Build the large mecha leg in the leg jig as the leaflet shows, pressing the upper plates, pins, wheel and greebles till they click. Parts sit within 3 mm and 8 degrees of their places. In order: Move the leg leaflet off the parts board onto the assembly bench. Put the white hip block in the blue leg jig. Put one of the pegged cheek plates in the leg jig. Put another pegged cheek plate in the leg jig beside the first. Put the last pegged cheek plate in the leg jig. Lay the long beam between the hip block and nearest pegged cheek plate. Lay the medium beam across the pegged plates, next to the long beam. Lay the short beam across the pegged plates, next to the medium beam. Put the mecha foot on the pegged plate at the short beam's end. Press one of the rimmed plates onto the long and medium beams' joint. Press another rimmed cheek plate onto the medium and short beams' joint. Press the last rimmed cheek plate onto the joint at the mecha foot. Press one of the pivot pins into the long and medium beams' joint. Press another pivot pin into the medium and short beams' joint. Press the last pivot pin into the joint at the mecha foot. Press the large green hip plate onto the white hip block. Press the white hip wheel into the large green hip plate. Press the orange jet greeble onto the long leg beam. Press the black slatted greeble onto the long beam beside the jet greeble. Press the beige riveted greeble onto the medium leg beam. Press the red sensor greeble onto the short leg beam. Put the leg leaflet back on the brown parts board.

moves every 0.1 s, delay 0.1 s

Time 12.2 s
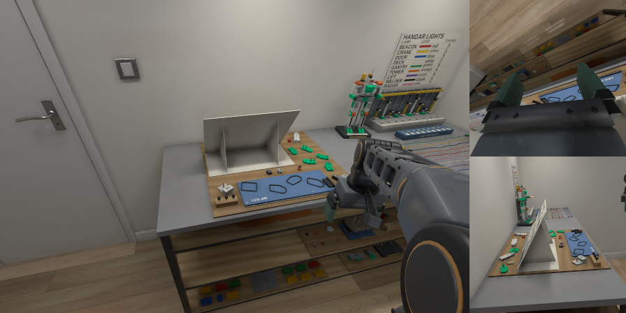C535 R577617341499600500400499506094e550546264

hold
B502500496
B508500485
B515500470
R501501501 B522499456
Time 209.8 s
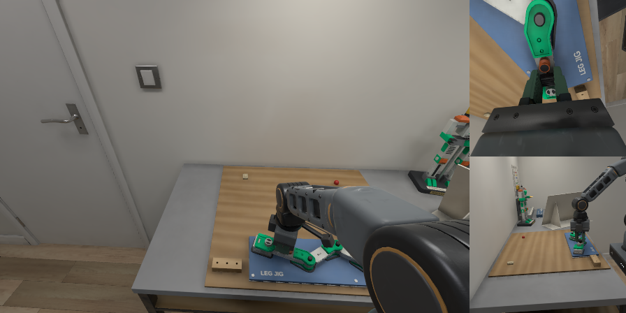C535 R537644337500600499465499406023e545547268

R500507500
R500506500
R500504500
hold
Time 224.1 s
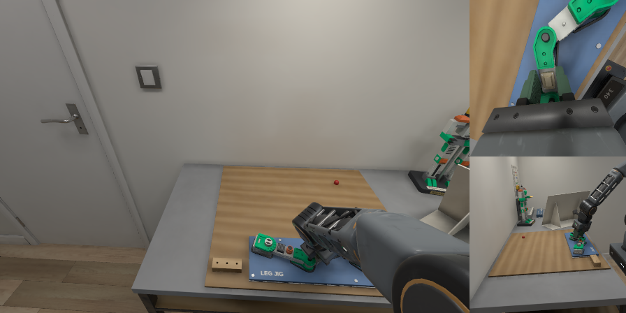C535 R565646335537590521549500413033e547546260

hold
hold
R500489500
R502479503500499500505
R511477519500497500500
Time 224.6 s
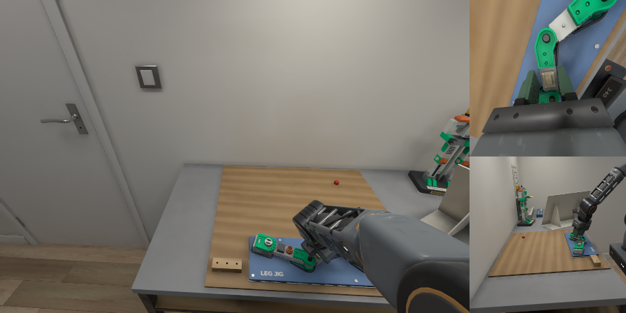C535 R565643335537590522550500413034e547546258

R521481538500495500500
R527490548500494500500
R529497551500493499500
R530501553500492499500
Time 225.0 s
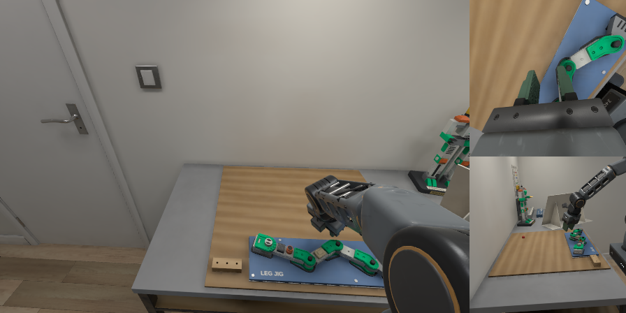C535 R572636349535590524555501416034e548546265

R530501553501492500500
R530501553501493499500
R530501554501493499500
R529501553501492499500
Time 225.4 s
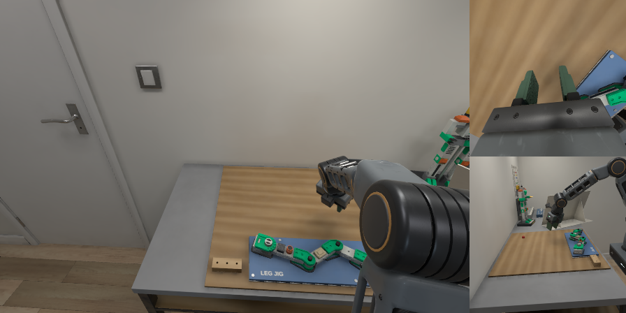C535 R587637375533590528565500424039e554552285

R529501552501492499500
R530502553501493499500
R529502553502493499500
R527501550502493499500
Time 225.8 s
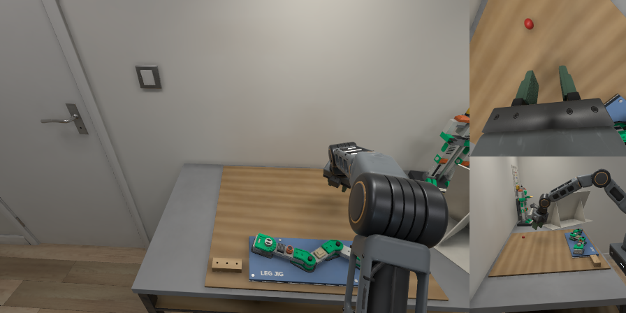C535 R597637396530590532572500431039e561564303

R526501547501493499500
R523507542501494499500
R519515536501495499500
R513521524501497499500
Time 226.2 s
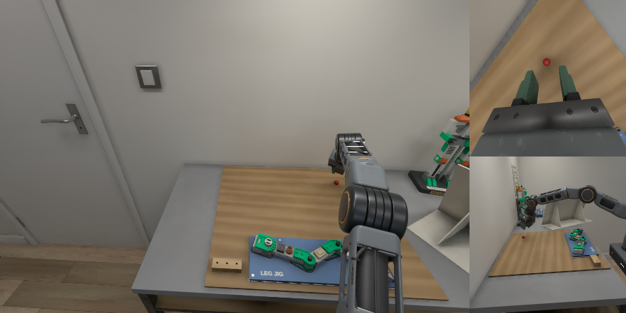C535 R609639418527589536580500439039e569585319

R506524510
R501519502
R499512500
R500505500
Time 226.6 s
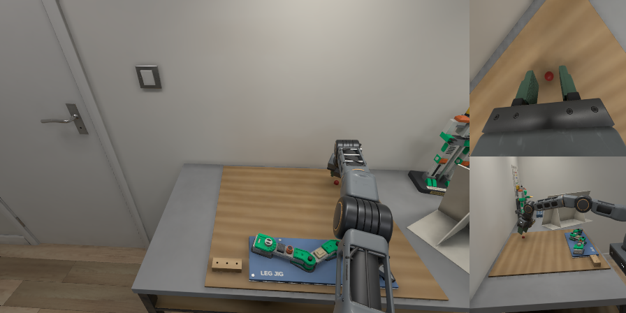C535 R612648423527589537581500441039e572599324

R500501500
hold
hold
hold
R502507502
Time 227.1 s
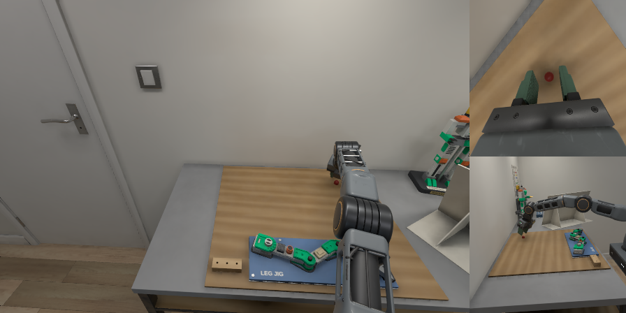C535 R612649423527589537581500441039e571598324

R503515504500499500500
R502517503
R501513501
R500507500
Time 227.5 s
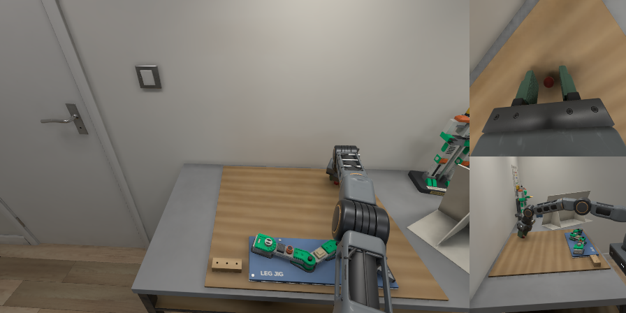C535 R612654424527589537581500442039e572602325

R500503500
hold
R500500500500500500461
hold
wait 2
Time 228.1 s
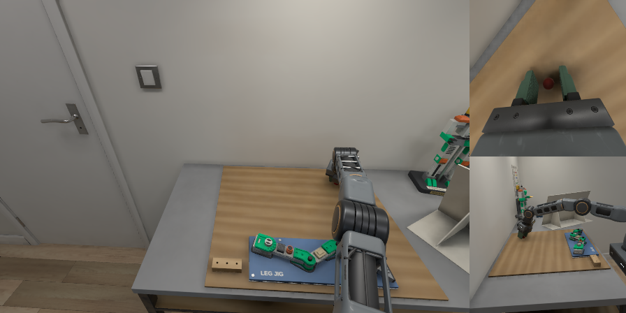C535 R612655424527589537581500442039e572603325

hold
hold
hold
hold
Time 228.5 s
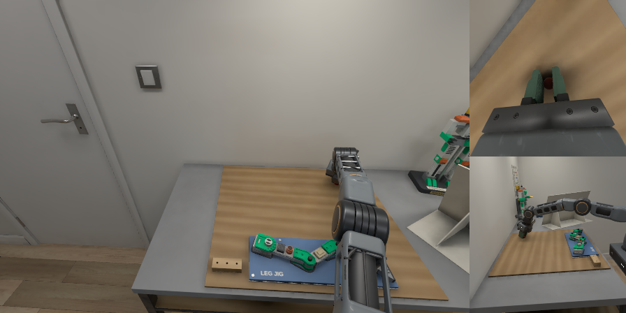C535 R612655424527589537581500442018e572603325

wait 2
R500490499
R499479498
R498463496500501500500
R497455492500503501500
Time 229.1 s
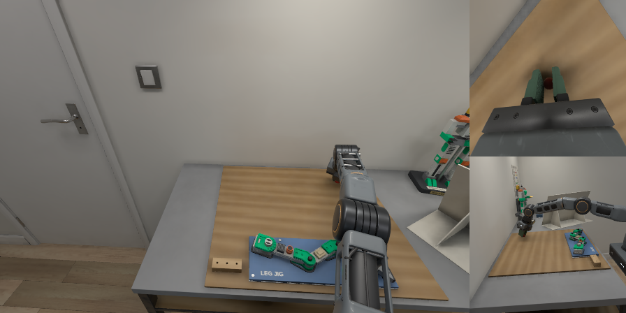C535 R612651423527589537581500442018e572601325

R494465478499510503500
R490483465497517504500
R486492456497521505500
R485497449496524505500
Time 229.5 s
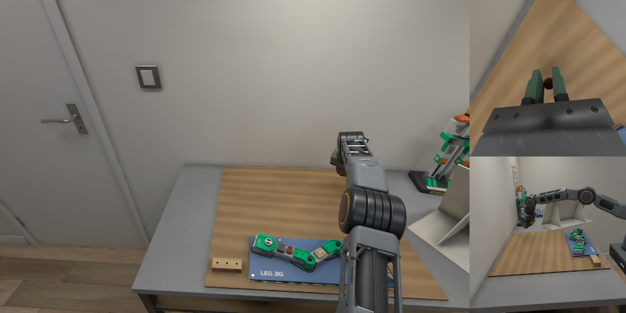C535 R610638416528590534574502433018e569585318

R484500444496527505500
R483502442496529504500
R483502442496529502500
R483502443497529501500
